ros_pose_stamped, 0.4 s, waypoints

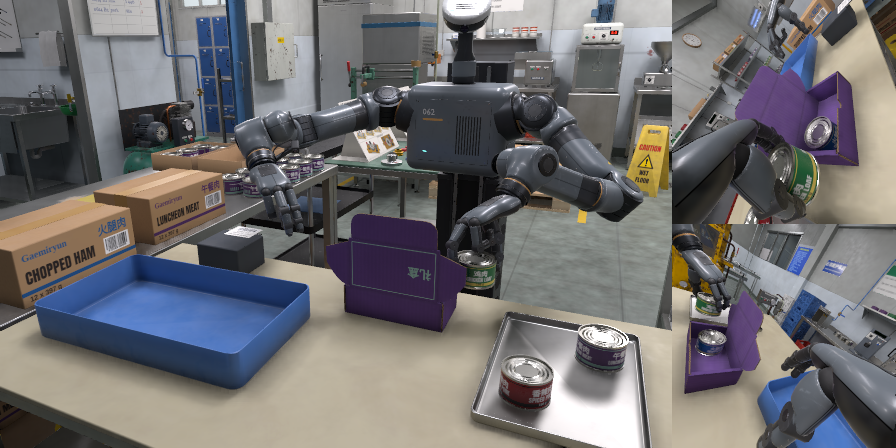R 716 -136 1018, 3 26 -97, 66 72 21, 90, tips 17 -6 124, 28 100 125, 6 100 125, -13 40 67. L 631 236 972, 30 11 -95, -71 68 -15, 69, tips 17 -6 124, 28 -91 125, 6 -91 125, -13 -42 57. Base. Camera 1543 490 1371, -80 -50 -32, -52 85 -2
right_pose: {position: {x: 0.7159, y: -0.1355, z: 1.0176}, orientation: {x: -0.354, y: -0.926, z: -0.126, w: 0.030}}
right_gripper: {position: 0.0895}
right_thumb: {thumb_x: 0.0170, thumb_y: -0.0062, thumb_z: 0.1236}
right_index: {index_x: 0.0284, index_y: 0.0995, index_z: 0.1247}
right_middle: {middle_x: 0.0056, middle_y: 0.1001, middle_z: 0.1246}
right_ring: {ring_x: -0.0131, ring_y: 0.0402, ring_z: 0.0669}
left_pose: {position: {x: 0.6308, y: 0.2358, z: 0.9724}, orientation: {x: -0.398, y: 0.903, z: -0.010, w: 0.163}}
left_gripper: {position: 0.0691}
left_thumb: {thumb_x: 0.0166, thumb_y: -0.0056, thumb_z: 0.1241}
left_index: {index_x: 0.0276, index_y: -0.0910, index_z: 0.1252}
left_middle: {middle_x: 0.0056, middle_y: -0.0913, middle_z: 0.1248}
left_ring: {ring_x: -0.0135, ring_y: -0.0422, ring_z: 0.0572}
base: {forward: 0.0000, left: 0.0000, turn_left: 0.000}

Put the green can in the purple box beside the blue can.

right_pose: {position: {x: 0.7155, y: -0.1357, z: 1.0181}, orientation: {x: -0.355, y: -0.926, z: -0.127, w: 0.030}}
right_thumb: {thumb_x: 0.0169, thumb_y: -0.0071, thumb_z: 0.1239}
right_index: {index_x: 0.0286, index_y: 0.0995, index_z: 0.1247}
right_middle: {middle_x: 0.0056, middle_y: 0.1004, middle_z: 0.1246}
right_ring: {ring_x: -0.0130, ring_y: 0.0402, ring_z: 0.0668}
left_pose: {position: {x: 0.6457, y: 0.0738, z: 0.9599}, orientation: {x: -0.416, y: 0.894, z: -0.007, w: 0.167}}
left_gripper: {position: 0.0541}
left_thumb: {thumb_x: 0.0177, thumb_y: -0.0275, thumb_z: 0.1228}
left_index: {index_x: 0.0267, index_y: -0.0816, index_z: 0.1255}
left_middle: {middle_x: 0.0056, middle_y: -0.0807, middle_z: 0.1239}
left_ring: {ring_x: -0.0133, ring_y: -0.0414, ring_z: 0.0577}
base: {forward: 0.0000, left: 0.0000, turn_left: 0.001}
